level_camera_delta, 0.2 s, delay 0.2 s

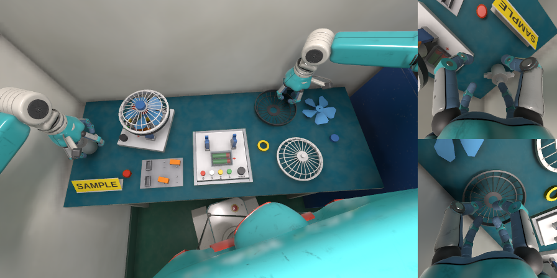R 279 598 414, -1 100 -1, -96 -1 -28, 30, tips 0 -22 123, 21 0 123, 0 21 123, -21 0 123. L -387 547 212, 1 100 0, -8 0 -100, 66, tips 0 40 123, 40 0 123, 0 -40 123, -40 0 123. Base. Camera 694, -2 93 38, 100 2 0

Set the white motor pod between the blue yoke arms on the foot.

R500500500500500500501t500500500i500500500m500500500r500500500 L423504530500495501501t500500500i500500500m500500500r500500500 B500500500
